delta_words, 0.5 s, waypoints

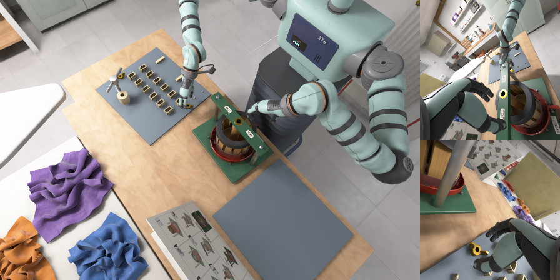R -61 899 563, 0 100 0, -43 0 -90, 46, tips 13 10 105, 20 68 105, 5 69 106. L 187 683 370, 0 100 0, 97 0 -24, 47, tips 12 -10 105, 19 -69 105, 5 -69 105. Base. Camera 952, 3 92 40, 100 -4 0

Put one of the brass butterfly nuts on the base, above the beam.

R right 1 up 1 near 2 tipaway 0 close 1t500500500i499501500m500500500 L right 1 near 2 open 1t500500500i500499501m500500501 B500500500
